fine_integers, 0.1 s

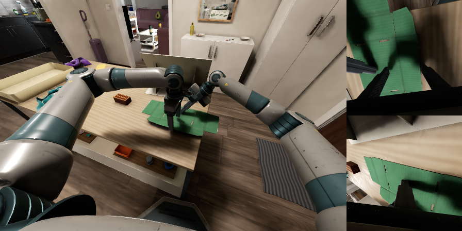R 634 59 18, -19 62 -76, -34 -77 -54, 0. L 533 84 30, 4 -1 -100, -98 18 -4, 92. Base. Camera 129 15 498, 68 13 -72, 19 -98 0
63353,5876,1842,-24504,3523,3909,0,53281,8399,2980,-19948,23924,-454,9155,0,0,0

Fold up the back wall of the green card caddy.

63309,5916,189,-24711,3614,3944,0,54934,8143,5054,-19916,23834,-641,9000,16,7,-2
